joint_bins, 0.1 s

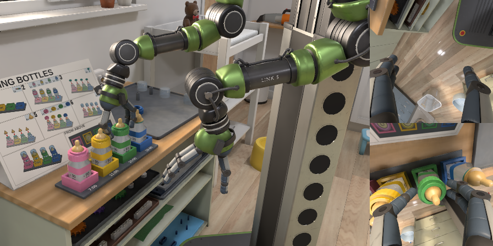R joints -16 -3 86 15 -57 148, 433 -105 112, -15 -14 -98, -72 -67 20, 60, tips 0 -39 145, 12 38 147, -12 38 147. L joints 0 -29 107 0 -100 0, 258 219 119, 30 0 -95, -95 0 -30, 126, tips 0 75 145, 12 -74 147, -12 -74 147. Torso joints 784. Base. Camera 429 911 592, -18 -89 -41, -98 17 5

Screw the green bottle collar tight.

130 130 126 140 111 87 122 128 128 128 128 128 128 128 128 128 128 128 128 128 128 128 255 128 128 128 128 128 128 128 128 128 128 128 128 128
